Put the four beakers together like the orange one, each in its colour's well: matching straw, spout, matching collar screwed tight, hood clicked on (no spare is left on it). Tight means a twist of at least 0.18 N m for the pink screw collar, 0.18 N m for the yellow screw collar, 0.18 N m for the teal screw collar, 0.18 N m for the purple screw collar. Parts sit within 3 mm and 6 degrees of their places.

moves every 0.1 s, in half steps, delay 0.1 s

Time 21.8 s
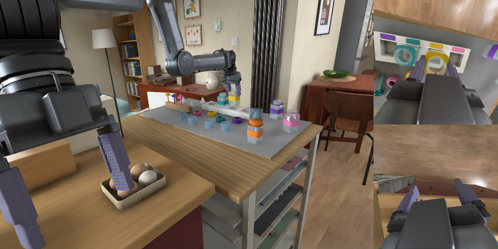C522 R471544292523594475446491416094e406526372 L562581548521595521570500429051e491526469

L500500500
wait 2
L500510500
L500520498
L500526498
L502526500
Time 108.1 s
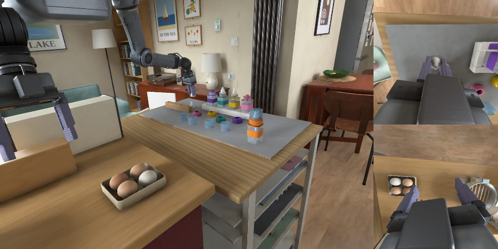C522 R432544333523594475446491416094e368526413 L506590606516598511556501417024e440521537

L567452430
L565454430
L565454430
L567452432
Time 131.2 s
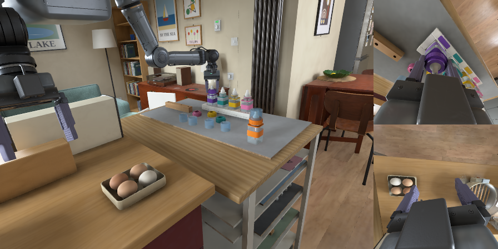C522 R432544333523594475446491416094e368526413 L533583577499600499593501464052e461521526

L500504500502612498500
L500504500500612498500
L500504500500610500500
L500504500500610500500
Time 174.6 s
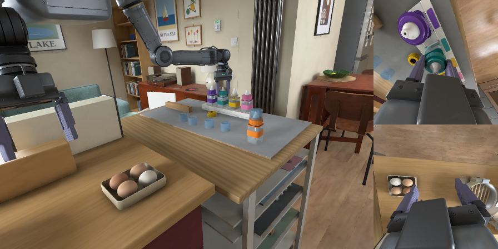C522 R432544333523594475446491416094e368526413 L547582562501600500599499488052e467520521

L498504500500610502500e502494520
L498504500500610500500
L496504500500610500500
L498504498500610500500
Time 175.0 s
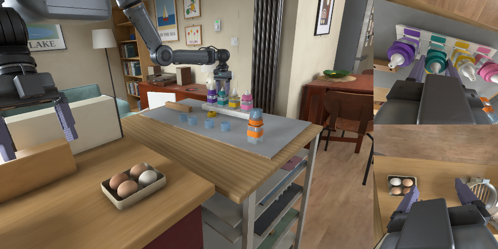C522 R432544333523594475446491416094e368526413 L547582562500600500557500418052e468519525

L498504500500610500500
L498504500500610500500
L498504498502610500500e512480541
L498504498502610500500
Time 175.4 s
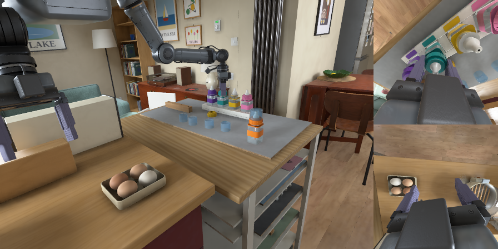C522 R432544333523594475446491416094e368526413 L547583562500600500477500403052e470515531

L498504500500610500500
L498504500500610500500
L498504500500610500500
L498504500500610500500
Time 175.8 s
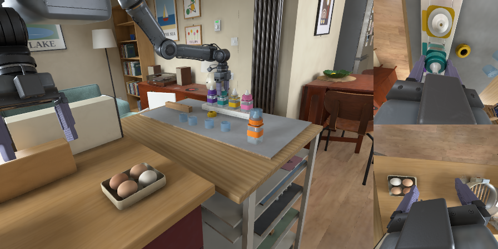C522 R432544333523594475446491416094e368526413 L547583562500600500412500452052e473509542

L498504498500610500500e503476536
L500504498500610500500
L500504498500610500500
L498504498500610498500
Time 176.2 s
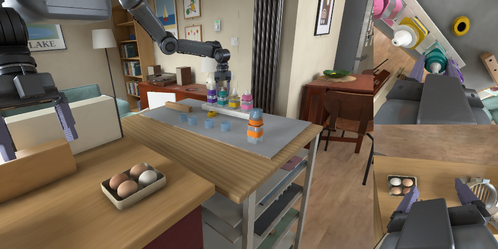C522 R432544333523594475446491416094e368526413 L547583562499600500406499534052e474503550

L498504498498610498500e502480524
L500504498500606500500
L500504498500594500500
L500504498498578500512
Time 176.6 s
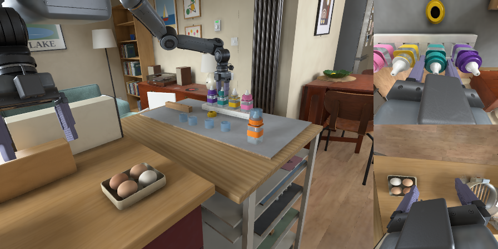C522 R432544333523594475446491416094e368526413 L547583562500600501460499592052e475498555

L500502498498546500500
hold
L498502496500502500500
hold
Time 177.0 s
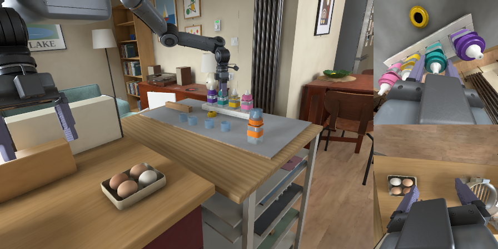C522 R432544333523594475446491416094e368526413 L547583563500600500488500599057e476496557

hold
hold
hold
hold
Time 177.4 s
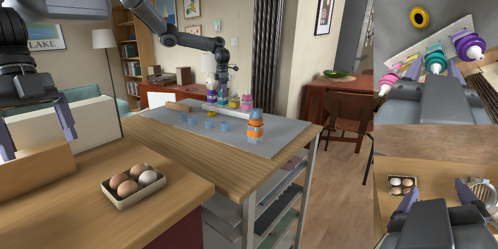C522 R432544333523594475446491416094e368526413 L547583562500600500488500599064e476496557

L502500500500450500500e495516488
L502500500500400500500
L498502498500384500500
L500498500500384500500e491528471
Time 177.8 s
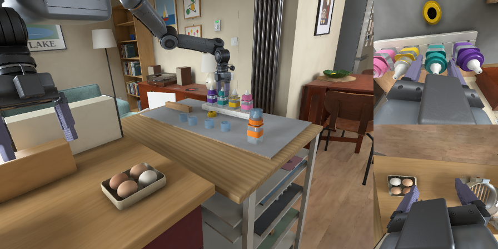C522 R432544333523594475446491416094e368526413 L547583562500600500434500575064e475501553

L500500502500384500500
L500502500500386500500
L502500500502386500500e493530463
L500500500502384500500
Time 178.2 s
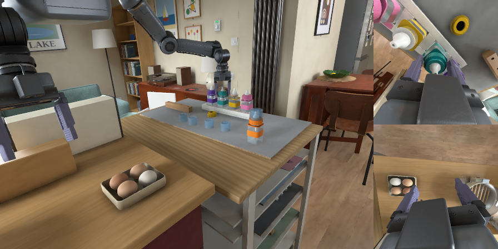C522 R432544333523594475446491416094e368526413 L547583562500600500400500507064e473505548

L498502498500384500500
L500500502500384500500
L500500500500384500500e491528449
L500500500500384500500
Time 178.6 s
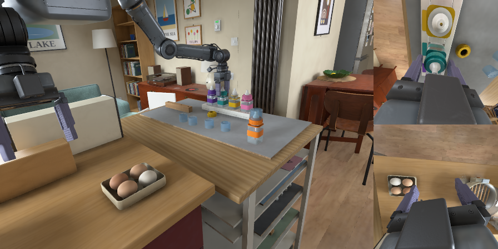C522 R432544333523594475446491416094e368526413 L547583562500600500441500420064e471513536

L500502498500384500500
L500500502502386500500
L500500500502386500500
L500500500500386500500
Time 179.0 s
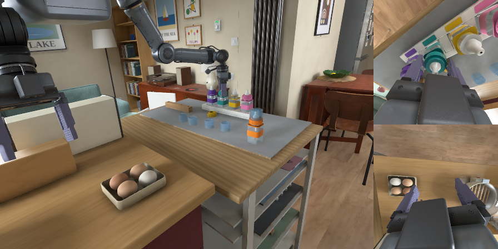C522 R432544333523594475446491416094e368526413 L547583562500600500526500403064e468518527

L500500500500386500500
L502500500502384500500
L500500500502384500500
L500500500500386500500
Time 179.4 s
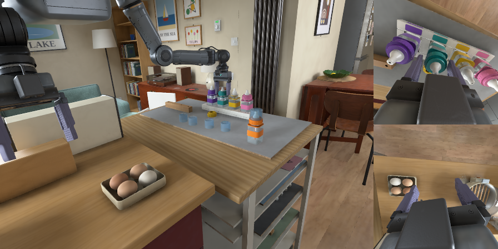C522 R432544333523594475446491416094e368526413 L547583562500600500591500459064e467520522

L500500500500386500500
L500500500502384500500
L500500500502384500500
L500500502500384500500
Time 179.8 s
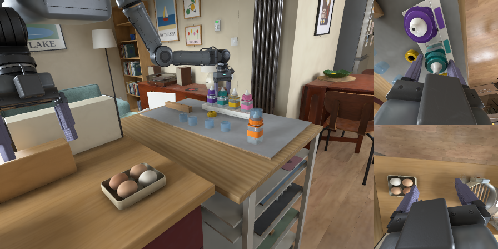C522 R432544333523594475446491416094e368526413 L547583562500600500589500546064e468520520

L502500502500386500500
L502500500502386500500
L500500500502384500500e514494495
L500500500500392500482
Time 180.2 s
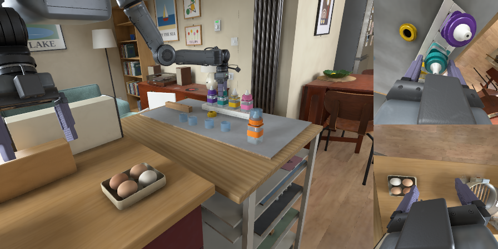C522 R432544333523594475446491416094e368526413 L547583562500600500521500598064e471518518

L498500500500434500500
L500498500500478500500
hold
hold
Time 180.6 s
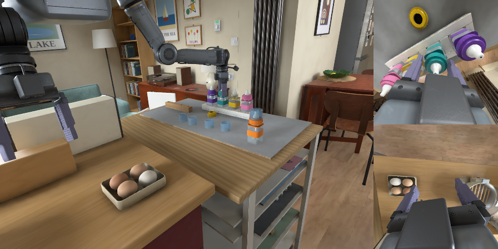C522 R432544333523594475446491416094e368526413 L547583562500600500491500600059e473518518

hold
L500500500500508500500
L500500500500550500500
L500502500500594500500
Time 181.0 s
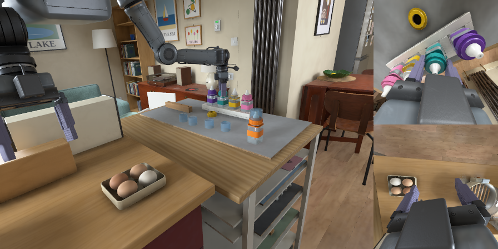C522 R432544333523594475446491416094e368526413 L547583562500600500507500600052e472518518

L500502500500612500500
L500502500500616500500
L500502498500616500500
L500502498500616500500
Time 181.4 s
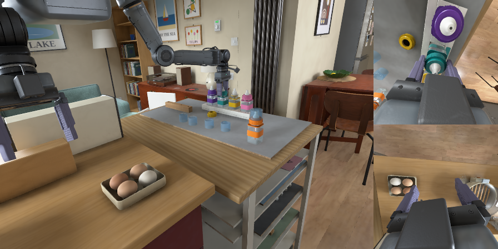C522 R432544333523594475446491416094e368526413 L547583562499600500582500558052e468519520

L500502498498616500500
L500502498498616500500
L498502498500614500500
L498502498500614500500
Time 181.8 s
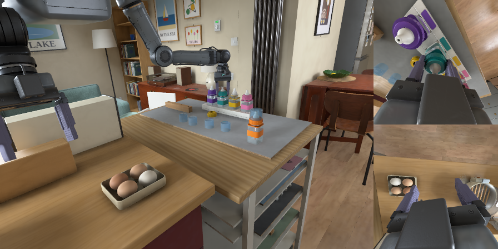C522 R432544333523594475446491416094e368526413 L547583562500600500599500484052e467520521

L500502498498616500500
L500502498498616502500e510490525
L500502498500616502500
L498502498498616500500
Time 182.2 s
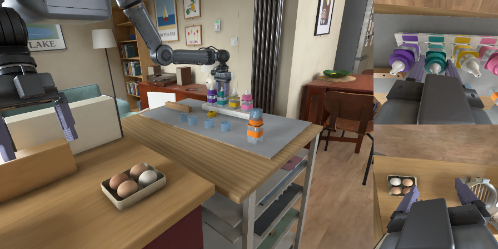C522 R432544333523594475446491416094e368526413 L547583562500600501539501408052e468518526

L498502498498614500500
L500502498500614500500
L500502498500616502500
L500502498500616502500
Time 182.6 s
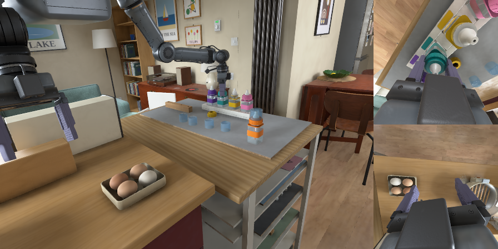C522 R432544333523594475446491416094e368526413 L547583562500600501453501412052e470514534

L498502498498616500500
L498502498498614500500
L498500500500614502500
L498500500500616502500
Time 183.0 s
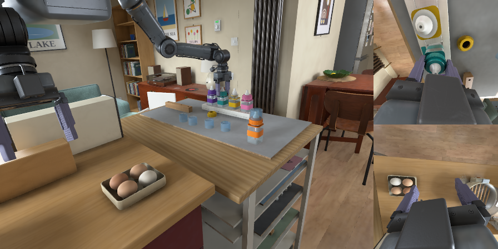C522 R432544333523594475446491416094e368526413 L547584562500600500402500481052e473508544

L500500500500616500500
L500500500500614500500
L500500500500614500500e508474527
L500500500500614500500
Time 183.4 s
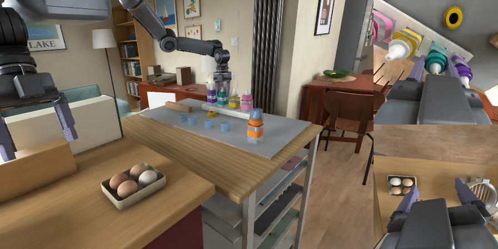C522 R432544333523594475446491416094e368526413 L547584562500600500423500564052e474501552

L500500500500606500500
L500500500500596500500e506482517
L500500498500584500500
L500500498500570500504
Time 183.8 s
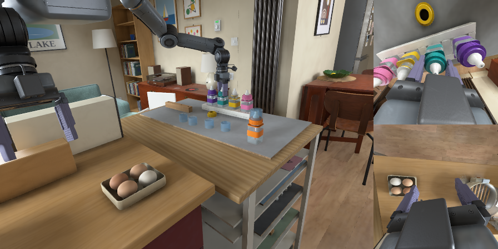C522 R432544333523594475446491416094e368526413 L547584562500600500485500599052e476497556

L502500498500540500504
hold
L500500498498508500500
hold
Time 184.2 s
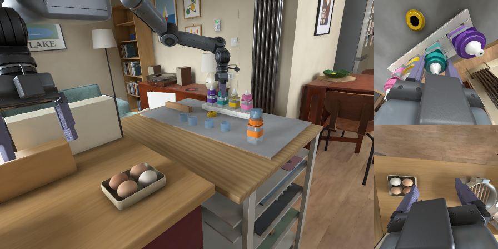C522 R432544333523594475446491416094e368526413 L547584562500600500501500600052e476496557

hold
hold
L500500498500504500511
hold
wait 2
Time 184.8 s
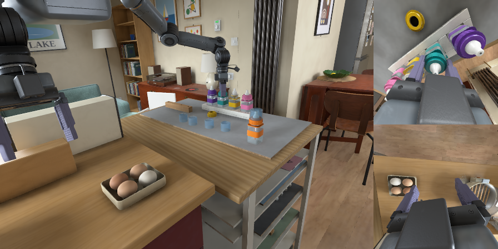C522 R432544333523594475446491416094e368526413 L547584562500600500502500600064e476495557

hold
hold
L500490500
L500474500
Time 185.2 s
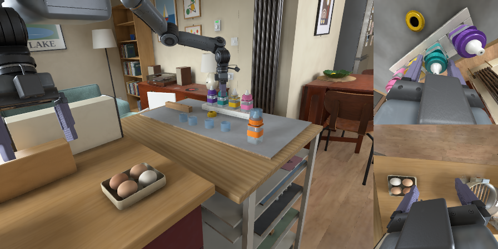C522 R432544333523594475446491416094e368526413 L547583562500600500503500600063e476495557

L500462500500480500500
L498456498500448500500
L495458493500426500510e492486519
L489464489500416500500e493466535
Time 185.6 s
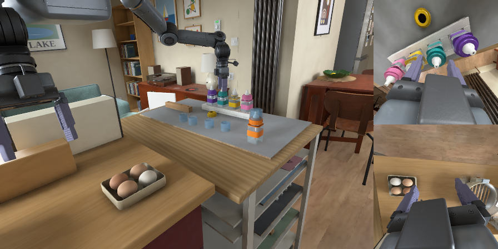C522 R432544333523594475446491416094e368526413 L546574561500600500469500595063e475494560

L485470487500412500500e490460539
L478478478498406500500e487468533
L469486469498402502500e481478526
L463492462500398502500e478488520
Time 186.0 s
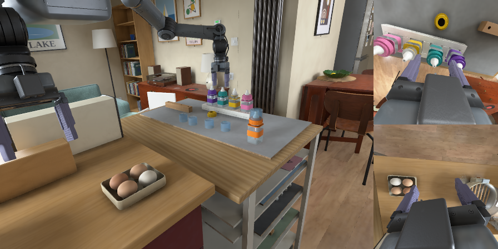C522 R432544333523594475446491416094e368526413 L543569558501600500420500560073e473488567

L460500458500394500500e474496516
L459506460500394500500e478490518
L463514462498394500500e490474521
L473522469498392500500e500466520
